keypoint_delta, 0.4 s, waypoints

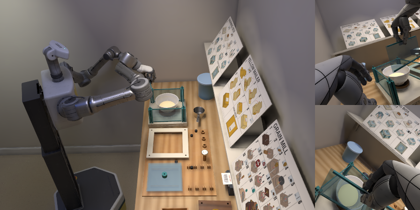R -121 1129 1651, 9 100 0, 99 -9 12, 0, tips 17 42 134, 26 56 136, 7 58 135, -11 46 60. L -231 1196 1881, 37 83 -42, -89 44 9, 40, tips 14 -23 134, 26 -79 135, 7 -79 135, -11 -43 71. Base. Camera 1432, -4 63 78, 100 6 0

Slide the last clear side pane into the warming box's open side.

R494527509501499501502499496t500516494i498491496m500495498r500499501 L500500499504498500496502501t500499500i500500500m500500500r500500500
